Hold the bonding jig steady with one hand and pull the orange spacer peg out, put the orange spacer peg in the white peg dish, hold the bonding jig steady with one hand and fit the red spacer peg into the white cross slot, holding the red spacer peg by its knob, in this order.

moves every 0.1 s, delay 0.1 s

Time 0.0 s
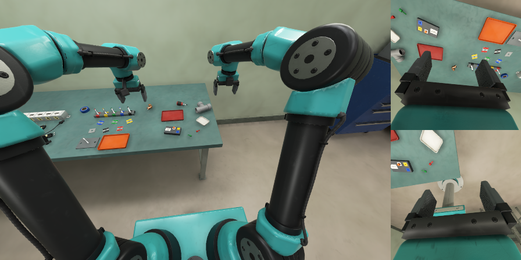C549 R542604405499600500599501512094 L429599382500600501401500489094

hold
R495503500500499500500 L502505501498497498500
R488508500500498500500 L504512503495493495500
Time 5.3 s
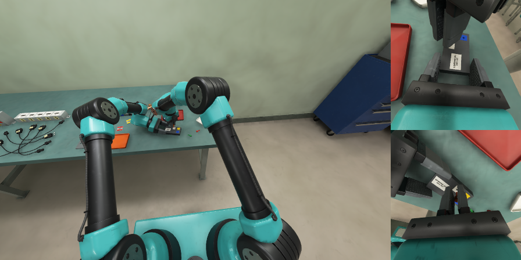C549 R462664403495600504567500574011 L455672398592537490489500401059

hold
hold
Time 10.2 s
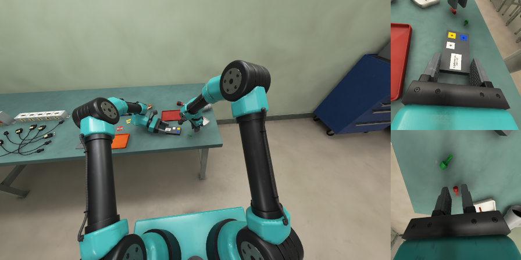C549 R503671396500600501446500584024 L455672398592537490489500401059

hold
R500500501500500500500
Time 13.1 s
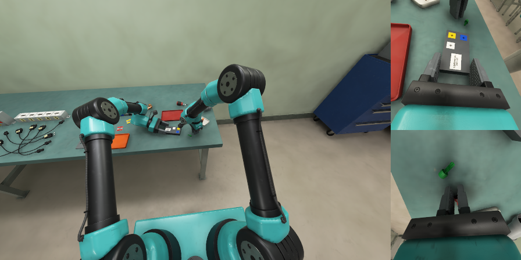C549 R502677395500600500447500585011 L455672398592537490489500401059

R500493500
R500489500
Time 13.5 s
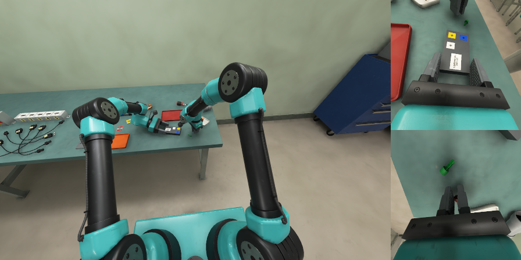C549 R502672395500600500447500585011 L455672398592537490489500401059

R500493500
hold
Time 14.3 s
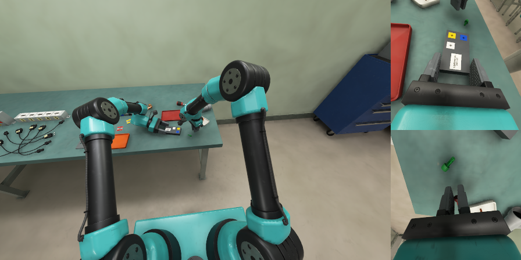C549 R502670395500600499445501583011 L455672398592537490489500401059

R477486491492485505500
R467484487488477508500
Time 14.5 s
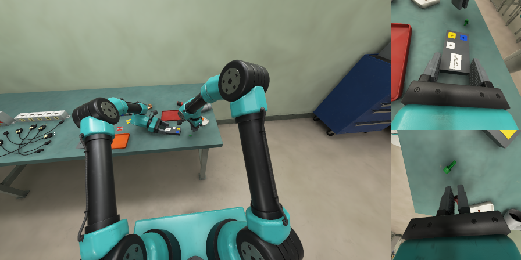C549 R499667393497600495439502580011 L455672398592537490489500401059

R457488484485471510500
R451493482483469511500
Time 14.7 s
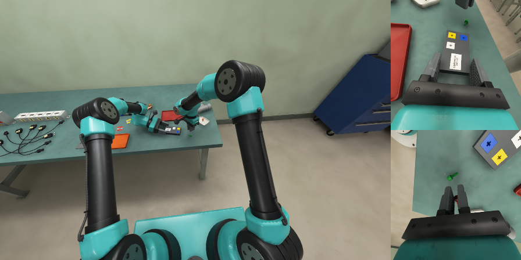C549 R488664389492598481421505561011 L455672398592537490489500401059

R448497481482468511500
R451499482483470510500
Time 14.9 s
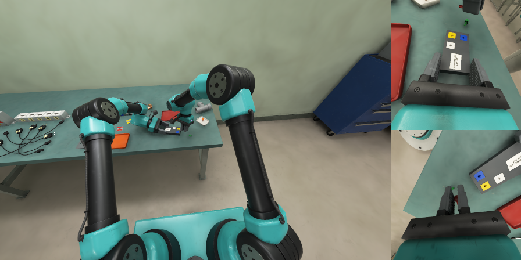C549 R479663386491595470411505545011 L455672398592537490489500401059

R461505486486476508500
R474509490490483506500
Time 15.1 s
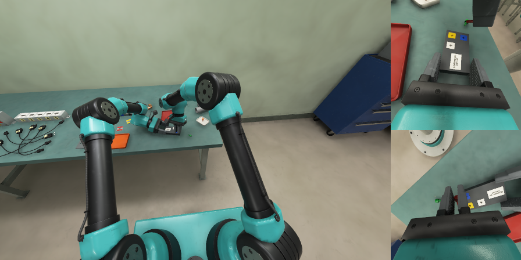C549 R468663382493589455402503521011 L455672398592537490489500401059

R486510495495491504500
R495507498498497502500
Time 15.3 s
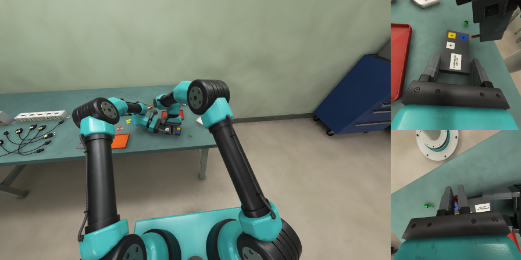C549 R464665380494587451401501513011 L455672398592537490489500401059

R500504500
hold
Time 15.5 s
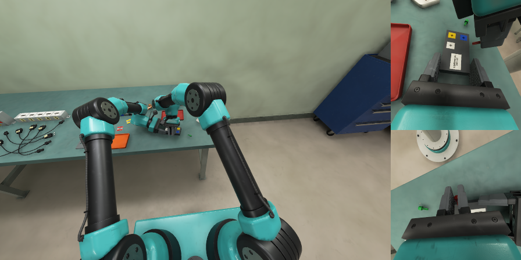C549 R464666380494586450401500512011 L455672398592537490489500401059

hold
hold
hold
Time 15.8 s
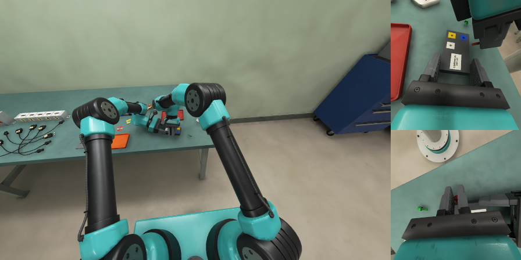C549 R464666380494586450401500512011 L455672398592537490489500401059

R501502500
R501505499500499500500
R501508499
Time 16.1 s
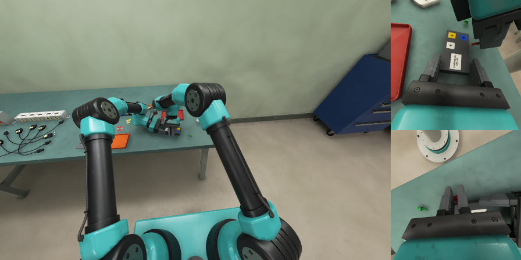C549 R464667380494586450401500512011 L455672398592537490489500401059

R501509499500499500500
R501507501
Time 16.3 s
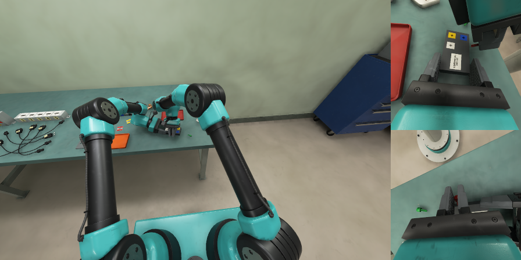C549 R465669380494586450401500511011 L455672398592537490489500401059

R501504502
R501501504
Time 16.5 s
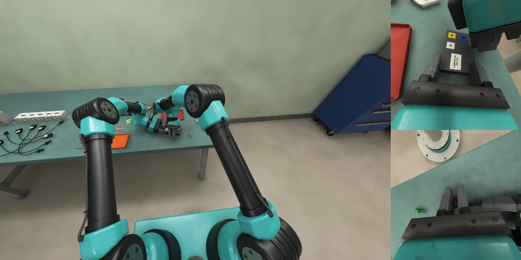C549 R465670380494586450401500511011 L455672398592537490489500401059

R501499505
R501498506
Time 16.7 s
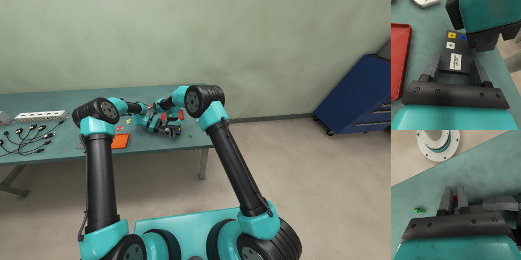C549 R465670381494586450401500511011 L455672399592537491490501401059

R501496507501500500500
R501496509503500500500 L500500498499502500500
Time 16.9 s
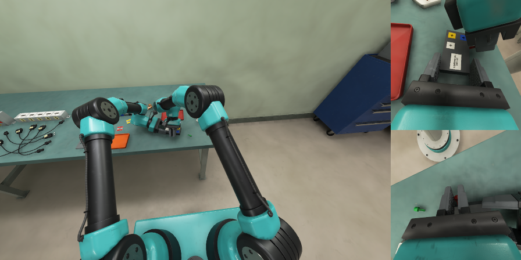C549 R465670382494586450401500511012 L455672399592537492491501400059

R501497509505500499500
R501498506509500499500 L500500498
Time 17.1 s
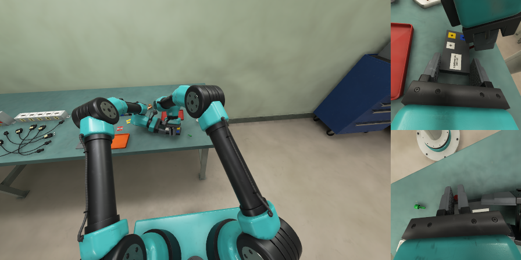C549 R465669384495588452401500511012 L455672399592537491490500400059

R500499504513500499500
R500500504517500498500
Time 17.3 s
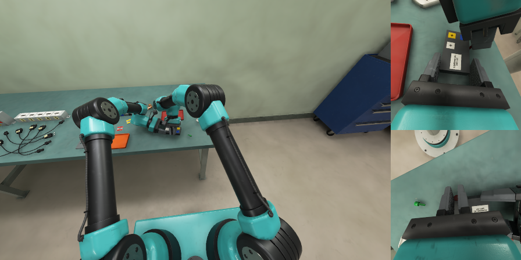C549 R465669384495591458401500511012 L455672399592537491490500401059

R500501503519500497509
R501500502519500498500
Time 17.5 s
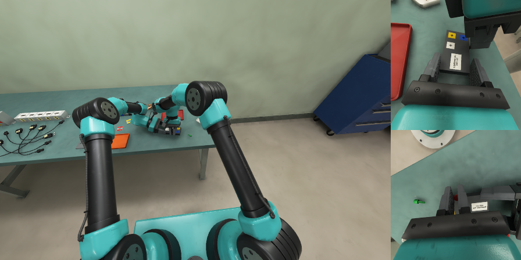C549 R465669385497596474401500511012 L455672398592537490489500401059

R501500501518500498500
R500499501514500498500
